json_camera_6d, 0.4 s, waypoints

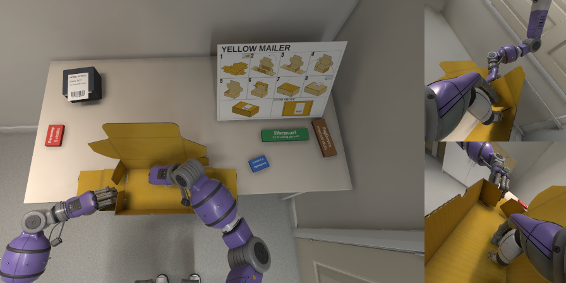R -173 143 904, -1 25 97, -99 -11 2, 16, tips 16 32 123, 21 62 124, 4 65 125, -12 66 122. L -340 204 864, 62 -1 79, -69 48 55, 23, tips 15 -28 124, 21 -66 126, 5 -66 126, -13 -66 121. Base. Camera 1721, 1 -32 -95
{"right": {"position": [-0.173, 0.143, 0.904], "rotation": [-0.113, 0.962, -0.250, -0.994, -0.112, 0.018], "gripper": 0.016, "thumb": [0.016, 0.032, 0.123], "index": [0.021, 0.062, 0.124], "middle": [0.004, 0.065, 0.125], "ring": [-0.012, 0.066, 0.122]}, "left": {"position": [-0.340, 0.204, 0.864], "rotation": [0.384, 0.877, -0.288, -0.687, 0.480, 0.546], "gripper": 0.023, "thumb": [0.015, -0.028, 0.124], "index": [0.021, -0.066, 0.126], "middle": [0.005, -0.066, 0.126], "ring": [-0.013, -0.066, 0.121]}, "base": [0.000, 0.000, 0.000]}

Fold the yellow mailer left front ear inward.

{"right": {"position": [-0.171, 0.142, 0.876], "rotation": [-0.187, 0.948, -0.259, -0.982, -0.185, 0.033], "gripper": 0.027, "thumb": [0.015, 0.025, 0.125], "index": [0.021, 0.068, 0.126], "middle": [0.004, 0.068, 0.125], "ring": [-0.012, 0.069, 0.122]}, "left": {"position": [-0.366, 0.227, 0.859], "rotation": [0.557, 0.818, -0.145, -0.686, 0.552, 0.474], "gripper": 0.040, "thumb": [0.015, -0.019, 0.124], "index": [0.021, -0.074, 0.125], "middle": [0.004, -0.074, 0.126], "ring": [-0.013, -0.075, 0.121]}, "base": [0.000, 0.000, 0.000]}
